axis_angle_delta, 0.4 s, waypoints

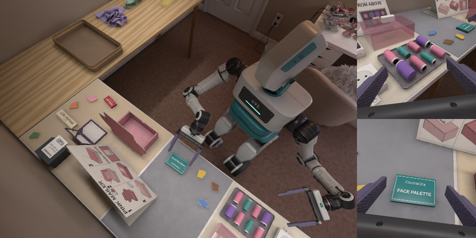R 553 -52 82, 66 23 -72, 33 -95 0, 128. L 298 460 108, 79 -43 -43, -37 -90 20, 128. Base. Camera 806 182 1132, -32 -36 -88, -81 59 6

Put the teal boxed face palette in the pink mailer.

right position: 2.5 1.0 -6.4; rotation: 0.30 0.07 0.95 0.1
left position: 0.0 0.0 0.0
